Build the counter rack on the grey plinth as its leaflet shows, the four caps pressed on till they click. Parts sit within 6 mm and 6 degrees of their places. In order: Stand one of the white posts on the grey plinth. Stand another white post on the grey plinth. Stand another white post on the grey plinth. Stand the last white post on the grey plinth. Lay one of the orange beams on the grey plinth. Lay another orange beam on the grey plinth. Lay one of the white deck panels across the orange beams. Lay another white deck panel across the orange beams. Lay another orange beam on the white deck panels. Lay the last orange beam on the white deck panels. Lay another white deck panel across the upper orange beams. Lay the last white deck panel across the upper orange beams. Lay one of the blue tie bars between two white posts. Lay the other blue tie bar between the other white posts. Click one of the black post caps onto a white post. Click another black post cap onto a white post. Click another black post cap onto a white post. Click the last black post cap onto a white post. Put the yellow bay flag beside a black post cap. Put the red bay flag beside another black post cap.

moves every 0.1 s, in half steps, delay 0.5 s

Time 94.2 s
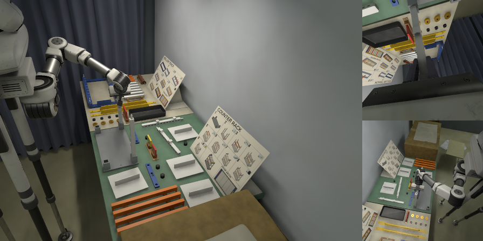C533 R421666564473570566408502461020e355598553

R500512500
R502512499
R502512499
R502512499
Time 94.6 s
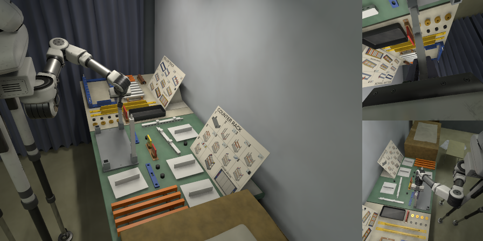C533 R421669564473570566408501461020e356599553

R500512500
R502510499
R502510499
R502512499
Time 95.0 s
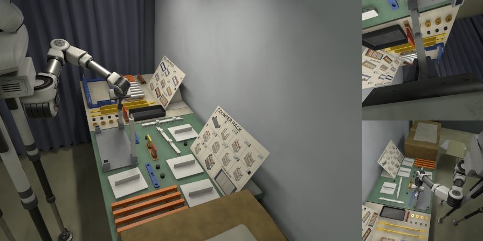C533 R421671564473570566408502461020e357600554

R500512500
R500512500
R502512499
R502512499
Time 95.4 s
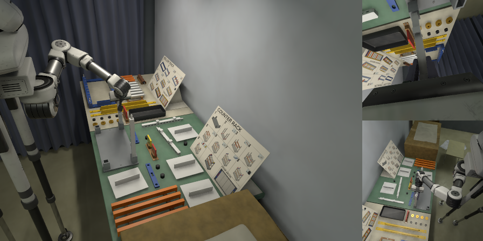C533 R421674564473570567408502461020e358602554

hold
R500500500500500500500
hold
R500500500499500498500
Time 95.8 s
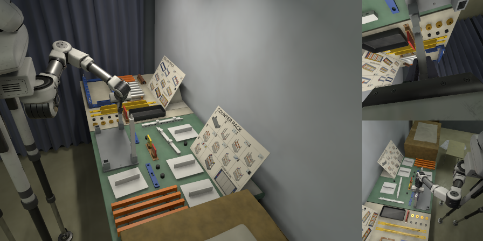C533 R421676564473570566408502461020e358603555

R500500500
hold
hold
R502500499500500500513
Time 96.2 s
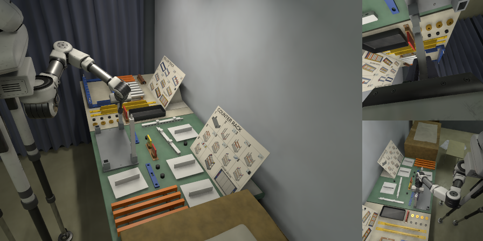C533 R422676564473569567408502461020e359603555

R500500500
hold
hold
hold
hold
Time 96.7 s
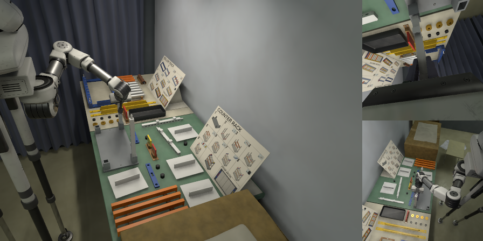C533 R421676564473570566408502461020e359603555

R509474481
R518450463499502498500
R535446449493510497500
R548466447487518495509
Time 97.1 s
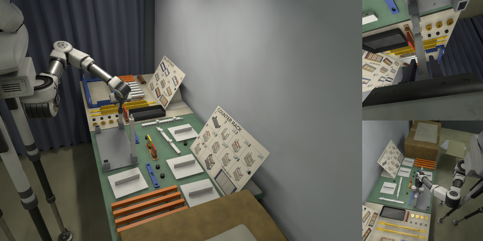C533 R421676564473570567408502461033e359603555

R560494453481524494500
R565514460478528493500
R564524463475530496500
R561524462475532496500e515536511
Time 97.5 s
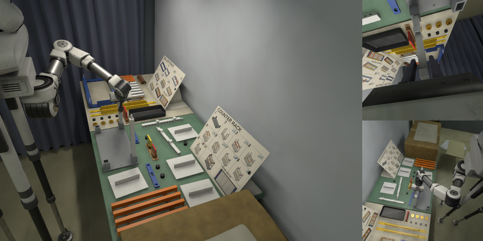C533 R424670559474570566408502462033e361599554

R561524462476532497500
R561524462476530497500
R561524462476530500500
R560524460476530500500
